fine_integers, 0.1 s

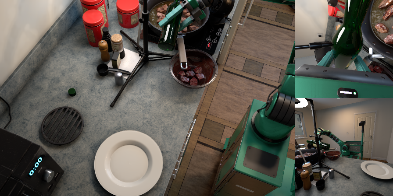R 837 -156 1115, 59 60 -53, -45 -30 -84, 71. Camera 567 679 1992, 20 -47 -86, -92 -39 0
83700,-15550,111501,-19493,9281,-3844,7122

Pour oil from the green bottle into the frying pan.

83879,-16653,111631,-18930,9397,-3334,6073
